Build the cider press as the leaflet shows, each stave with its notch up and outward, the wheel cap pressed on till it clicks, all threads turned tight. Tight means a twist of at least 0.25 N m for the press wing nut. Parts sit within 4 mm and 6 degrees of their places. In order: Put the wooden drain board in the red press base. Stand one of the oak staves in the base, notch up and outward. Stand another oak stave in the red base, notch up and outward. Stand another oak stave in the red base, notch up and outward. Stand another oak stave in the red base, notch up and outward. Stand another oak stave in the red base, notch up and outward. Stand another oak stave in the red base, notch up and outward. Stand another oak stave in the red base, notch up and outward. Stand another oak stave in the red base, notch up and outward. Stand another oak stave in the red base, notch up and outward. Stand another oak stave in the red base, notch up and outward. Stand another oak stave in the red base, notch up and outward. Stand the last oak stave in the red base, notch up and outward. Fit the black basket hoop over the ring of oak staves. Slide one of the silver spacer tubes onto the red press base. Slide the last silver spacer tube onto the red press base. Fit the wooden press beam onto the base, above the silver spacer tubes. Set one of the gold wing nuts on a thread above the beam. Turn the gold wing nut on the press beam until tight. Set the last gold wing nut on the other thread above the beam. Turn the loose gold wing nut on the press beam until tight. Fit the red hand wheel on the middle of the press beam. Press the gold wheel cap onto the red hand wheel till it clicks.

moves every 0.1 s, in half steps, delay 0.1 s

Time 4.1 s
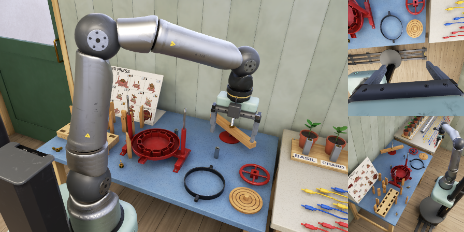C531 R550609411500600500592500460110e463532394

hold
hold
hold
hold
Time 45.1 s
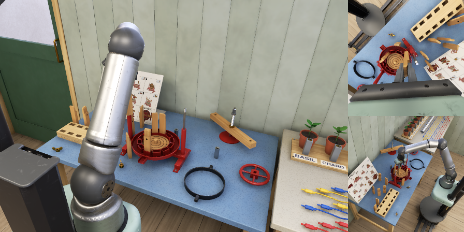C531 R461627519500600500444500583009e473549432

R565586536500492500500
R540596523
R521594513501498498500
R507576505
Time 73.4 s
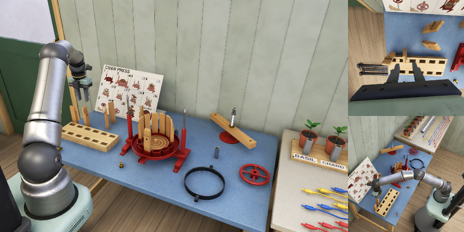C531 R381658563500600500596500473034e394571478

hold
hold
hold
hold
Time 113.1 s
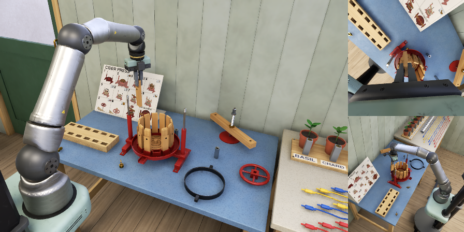C531 R468620527500600501572499569009e427547449

R558488403498424499500
R552498401498424499500
R549508397500426500500
R545526397499428502500
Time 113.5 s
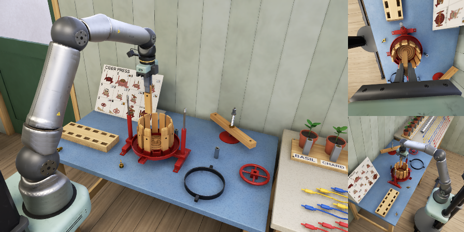C531 R478620507500600501529499596009e429540434

R537548405498432499500
R527578429498450499500
R515598454500470500500
R508606480500484500500
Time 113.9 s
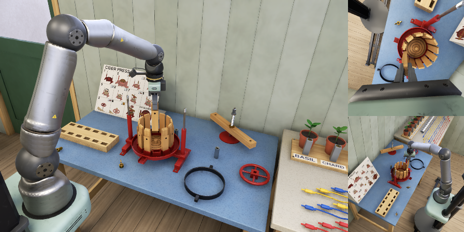C531 R485637491500600500491500600009e432539429

R502596494
R500576500
R500554500
R500528500
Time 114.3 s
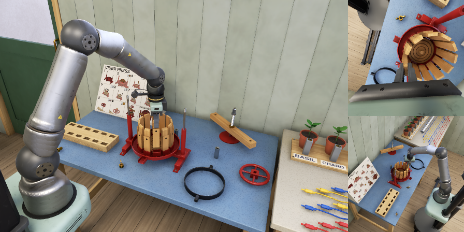C531 R485655491500600500488500599009e438543434

R500512500
hold
R500500500
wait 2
R500504500
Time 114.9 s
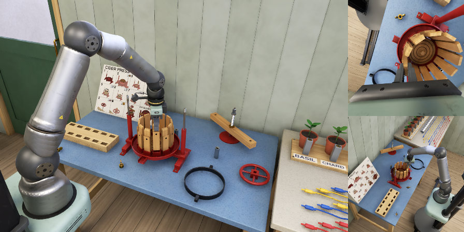C531 R485656491500600500489500599009e438544434

R501508498
R501512498
R501514498
R500516500
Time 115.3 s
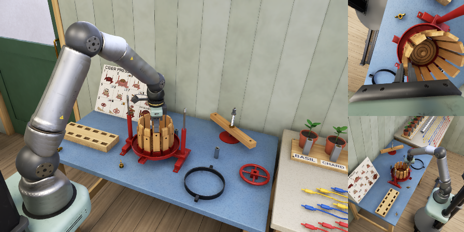C531 R485659490500600500489500599009e439544435

R500518500
R500524500
R500526500
R500518500
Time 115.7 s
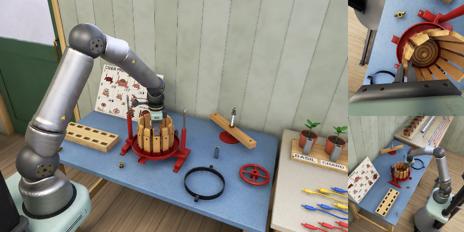C531 R485664490500600500489500599009e441546437

hold
hold
R500502500500500500513
hold
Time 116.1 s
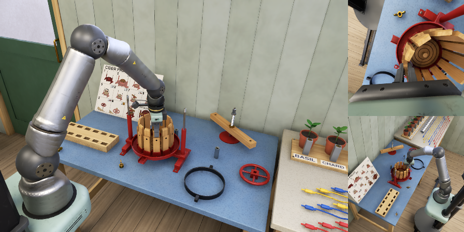C531 R485664490500600500489500599021e441546437

hold
hold
R500484500
R500460500
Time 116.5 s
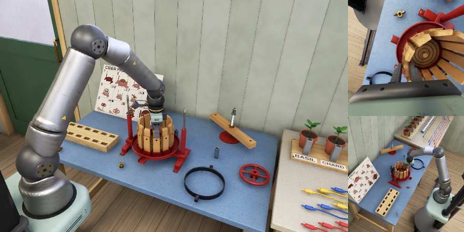C531 R485663490500600500489500599022e441546437

R502442496500504500516
R506434490501510503500
R518446473501528507500
R532472450501552513500
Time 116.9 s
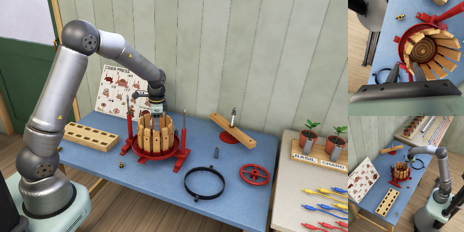C531 R487650487498600501499499600038e437542431

R542498435501566518500
R547516429505572519500
R549528429508574518500
R551534430509574515500
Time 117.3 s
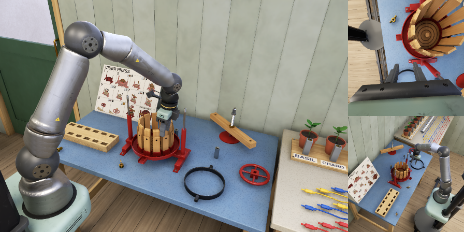C531 R497652472486599509551500586038e443543426

R551540430512574514500e534512480
R551544430514576512500
R552548433516574509500
R555552432517574507500
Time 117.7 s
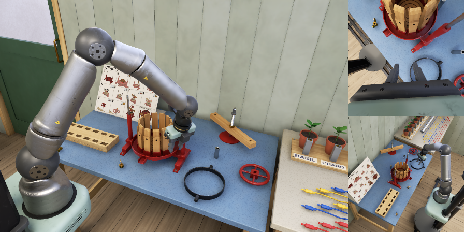C531 R509662457487595527590500543038e452546421

R555558430517574505500
R560564430519574501500
R556570433518572499500
R552576437517566496500
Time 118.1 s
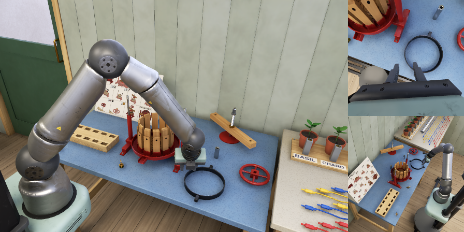C531 R524678440508589544598500481038e463552410

R542576451512552496500
R525572465508532497500e546544457
R513556484503516497500e535536469
R504534495e521524481
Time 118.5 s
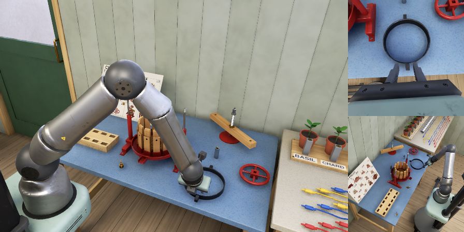C531 R529692434519587545592501460038e474562400

R502516501e510512491
R501506503e503504497
hold
hold
R499520502
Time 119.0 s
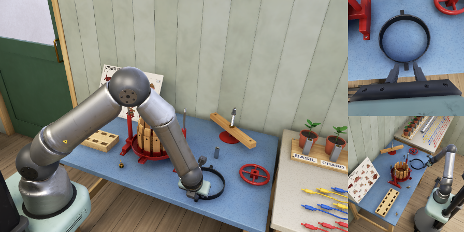C531 R529694434520587545592500460038e475563399

R500540500
R500542500
R498530499
R498514499
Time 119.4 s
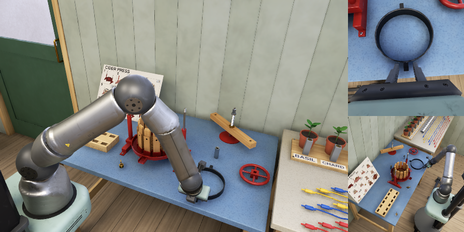C531 R529701434520587545592500460038e480569396

hold
hold
R502500501500500500462
hold
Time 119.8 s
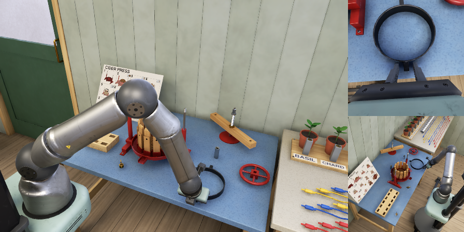C531 R529702434520587545592500460037e480570396

R500500500
hold
R500498500
R499484502492500503500
R501468503482500508500
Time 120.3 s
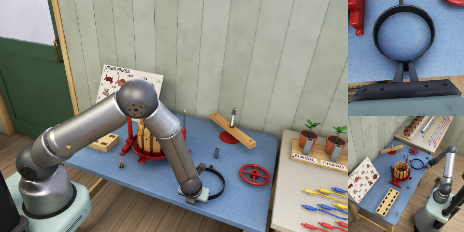C531 R529702434519587545592500460014e479568399

R502452510473498513500
R505440513470498516500
R508434518466500514500
R510434522466500514500
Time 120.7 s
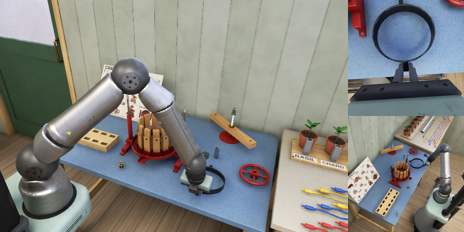C531 R529691436510596525592501460014e468561426

R513434525466500514500
R514436528466500514500
R515438532468500515500
R517442537468500515500e485536567
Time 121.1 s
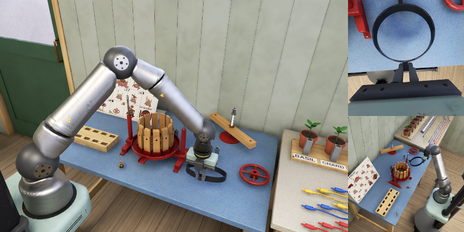C531 R532677442499600498592500460014e460564445

R520444541468500515500
R521448543468500515500
R520456541471500512500
R517466537476500510500
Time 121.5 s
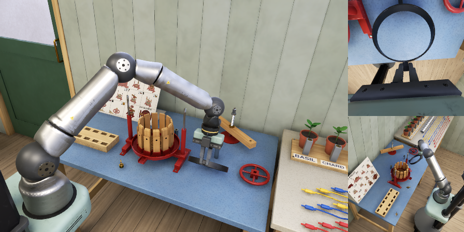C531 R537664451486594469592500460014e461575457

R512476529484500506500
R508480516490500502500
R501470507
R493454501500500500500
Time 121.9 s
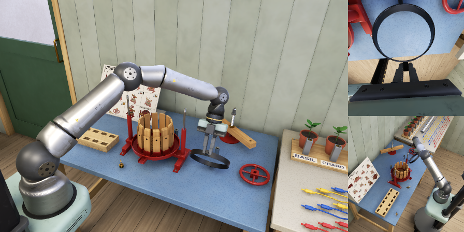C531 R538659456483590460592500460014e463581459

R477432493
R458418487
R439414481
R426420480e426422486
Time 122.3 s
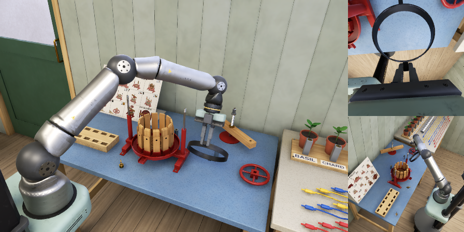C531 R531644454483590460592500460014e453567456

R419426481
R414430482
R411434485
R408436492
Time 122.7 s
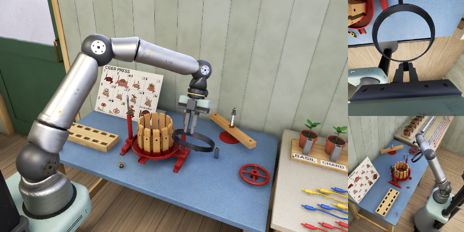C531 R511627448483590460592499460014e435551450

R408436503
R408436513
R412440528
R419442544
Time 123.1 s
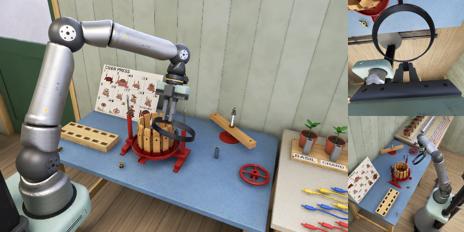C531 R490613451484590460592499460014e420540438

R433446567e462486486
R447452584e477502514
R465462600e492516540
R479472606e504528558
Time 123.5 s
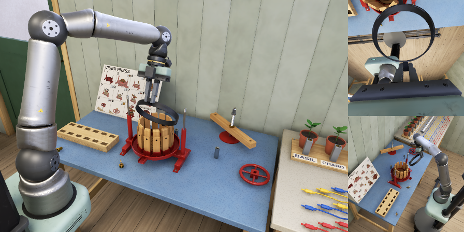C531 R479604465483590460592500460014e414539440

R495484611e516540572
R506494611
R516504611
R521516606
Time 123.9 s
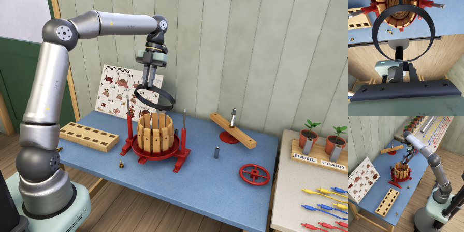C531 R478600489483590460592500460014e420550457

R521534589
R518548566
R511550537
R505542513
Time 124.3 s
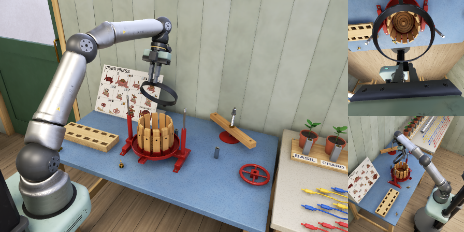C531 R482610507483590460592500460014e427562467

R501526503
R501510503
R502502501
R501498498503500499500
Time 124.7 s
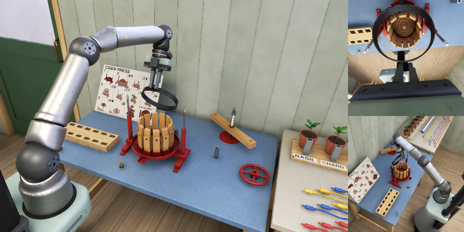C531 R482614508483590460592500460014e427563468

R500498500
hold
R500502500
R500514496
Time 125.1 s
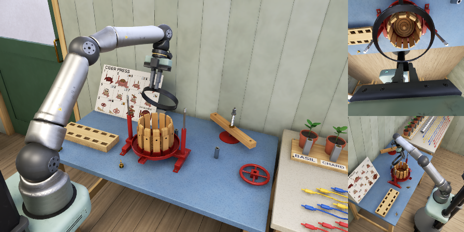C531 R482614507483590461592500460014e426562468

R500526496503502499500
R498532495e488498504
R497532492
R497532492503500499500
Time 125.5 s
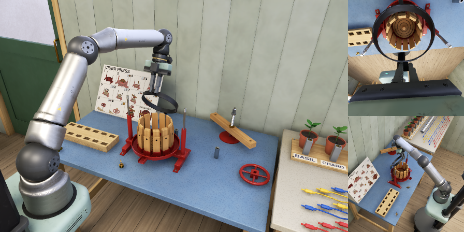C531 R482620506483591462591500459014e424562468

R498530490505500498500
R492528484513500495500
R487528475522500490500
R483530467527500487500
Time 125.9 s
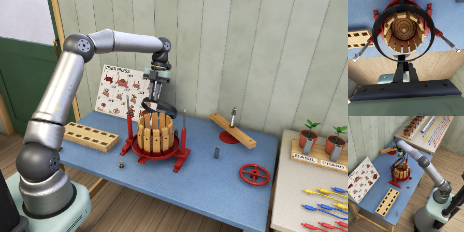C531 R480629502487595470591500459014e419555463

R485534468530500486500
R487536469530500486500
R486536470530498486500
R487538473529500488500
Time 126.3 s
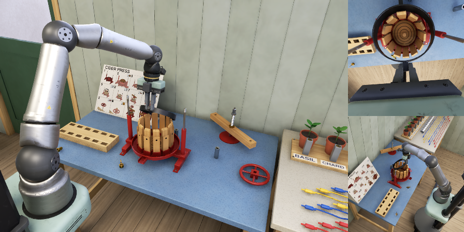C531 R477636496496599490591500459014e412544449

R487540475529500488500
R490542478527500487500
R490542483525500487500
R493538486522500490500
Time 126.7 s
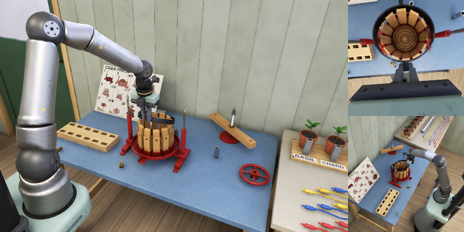C531 R475646491506599512591500459014e411538437

R495532487518500492500
R497526492515500495500
R499520493510500496500
R498518495509498495500
